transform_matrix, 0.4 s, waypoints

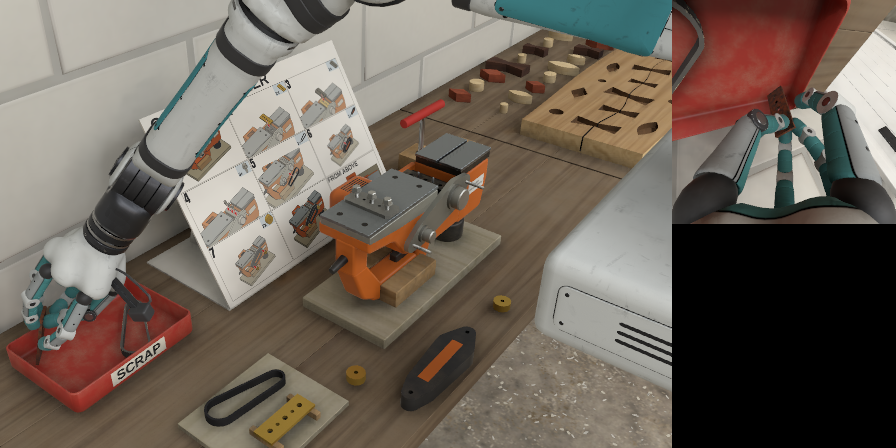R 760 335 72, 43 45 -78, 56 55 62, 4, tips 0 -3 143, 33 -10 149, 8 11 149, -7 12 149, -29 -9 147. Base. Camera -1 673 698, 53 -65 -54, -78 -63 0
matrix: -0.707 0.564 0.427 0.760 0.707 0.545 0.450 0.335 0.021 0.620 -0.784 0.072; gripper: 0.004; thumb: 0.000 -0.003 0.143; index: 0.033 -0.010 0.149; middle: 0.008 0.011 0.149; ring: -0.007 0.012 0.149; little: -0.029 -0.009 0.147
base: 0.000 0.000 0.000

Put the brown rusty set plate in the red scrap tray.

matrix: -0.707 0.564 0.427 0.760 0.707 0.546 0.450 0.335 0.021 0.619 -0.785 0.072; gripper: 0.013; thumb: 0.000 -0.009 0.144; index: 0.032 -0.010 0.147; middle: 0.010 0.014 0.149; ring: -0.009 0.015 0.149
